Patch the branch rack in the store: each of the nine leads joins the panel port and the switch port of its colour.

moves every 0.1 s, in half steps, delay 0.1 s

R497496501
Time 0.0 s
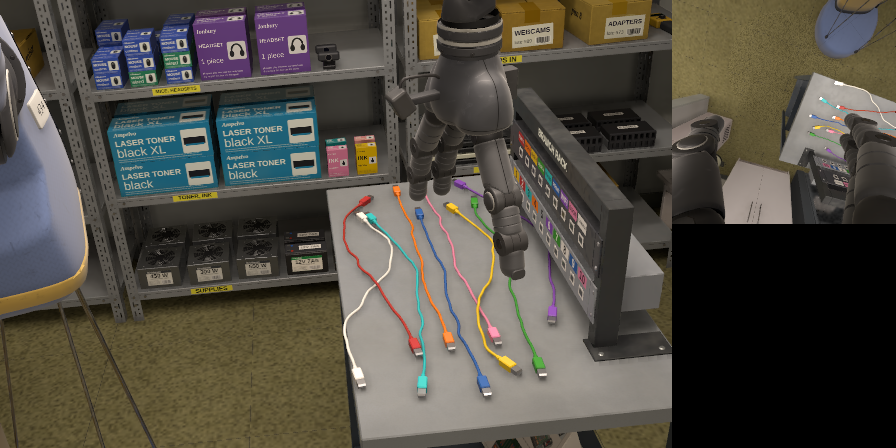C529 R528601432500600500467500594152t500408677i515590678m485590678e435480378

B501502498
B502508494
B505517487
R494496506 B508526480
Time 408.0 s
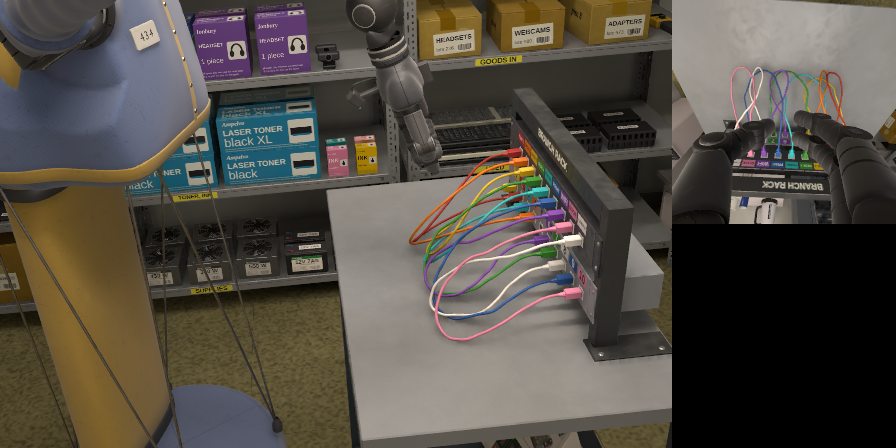C529 R529636546531595502494500600022t500477677i515522678m485522678e445524459

hold
hold
hold
hold
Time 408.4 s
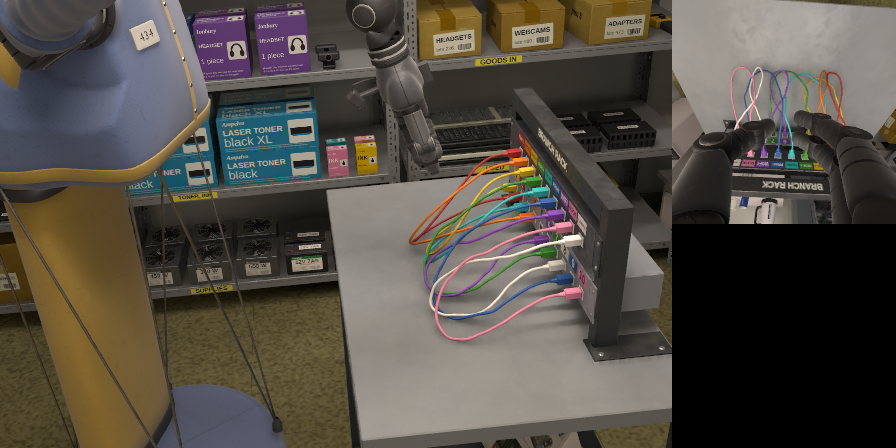C529 R529636546531595502494500600022t500477677i515522678m485522678e445524459

done
